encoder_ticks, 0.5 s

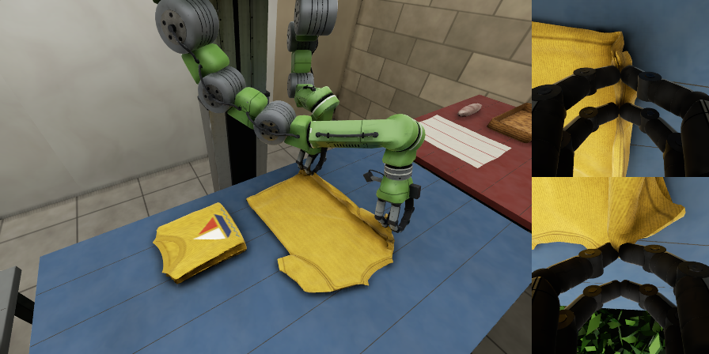R joints -36 28 28 49 134 107 85, 609 120 93, 35 0 -94, -9 100 -3, 0, tips 18 -8 144, 18 7 143, -18 4 143, -18 -5 143. L joints -26 -57 67 99 54 -140 -3, 282 100 58, 0 0 -100, -12 99 0, 0, tips 19 7 144, 18 -8 143, -18 -8 143, -18 7 144. Torso joints 709. Base. Camera 762 -388 612, -63 40 -67, 51 86 2
1642,2369,2367,2602,3574,3268,3011,0,18,-8,144,18,7,143,-18,4,143,-18,-5,143,1752,1397,2812,3172,2658,460,2011,0,19,7,144,18,-8,143,-18,-8,143,-18,7,144,709,0,0,2048

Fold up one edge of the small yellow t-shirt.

1709,2304,2395,2644,3592,3290,2944,0,18,16,129,18,-25,122,-18,-26,122,-18,26,122,1680,1434,2820,3116,2648,477,2053,0,19,-15,130,18,25,121,-18,25,122,-18,-26,121,709,0,0,2048
